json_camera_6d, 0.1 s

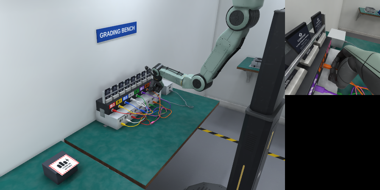R 63 -22 1763, -48 75 45, 61 -8 79, 0, tips 22 46 128, 25 63 130, 8 52 82, -13 49 73. Base. Camera 860, 2 -90 -45
{"arm": {"position": [0.063, -0.022, 1.763], "rotation": [-0.629, -0.652, 0.423, 0.612, -0.079, 0.787], "gripper": 0.000, "thumb": [0.022, 0.046, 0.128], "index": [0.025, 0.063, 0.130], "middle": [0.008, 0.052, 0.082], "ring": [-0.013, 0.049, 0.073]}, "base": [0.000, 0.000, 0.000]}

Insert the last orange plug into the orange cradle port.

{"arm": {"position": [0.051, -0.027, 1.769], "rotation": [-0.630, -0.655, 0.417, 0.607, -0.082, 0.790], "gripper": 0.000, "thumb": [0.027, 0.073, 0.109], "index": [0.031, 0.037, 0.110], "middle": [0.008, 0.052, 0.078], "ring": [-0.013, 0.050, 0.070]}, "base": [0.000, 0.000, 0.000]}
